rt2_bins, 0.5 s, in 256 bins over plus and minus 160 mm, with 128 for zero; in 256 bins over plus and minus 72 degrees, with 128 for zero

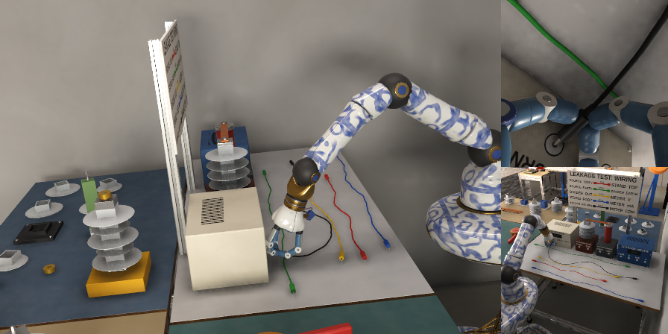R 662 226 26, 38 7 -92, -34 94 -7, 7, tips 0 -15 133, 8 7 131, -5 8 130. Base. Camera 483 1590 787, 15 -93 -34, -99 -13 -9

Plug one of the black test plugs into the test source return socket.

0 128 128 132 129 125 128 255 128 130 126 126 127 126 130 126 126 128 128 128
